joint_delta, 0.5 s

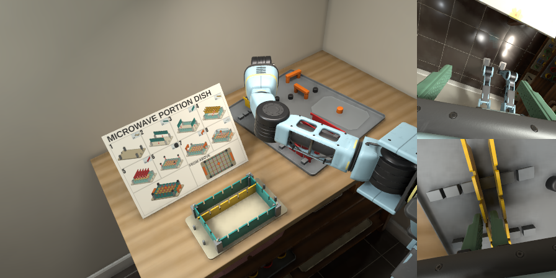R joints 133 69 83 67 -95 -88 -44, -41 -806 35, 0 0 -100, -100 4 0, 14. L joints 156 46 -89 116 -56 102 -106, 387 193 248, 0 0 -100, 0 -100 0, 110. Torso joints 348. Base. Camera 695 -97 905, -39 -60 -70, -76 64 -13

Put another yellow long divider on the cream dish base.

R501500494500502495500486 B500500500
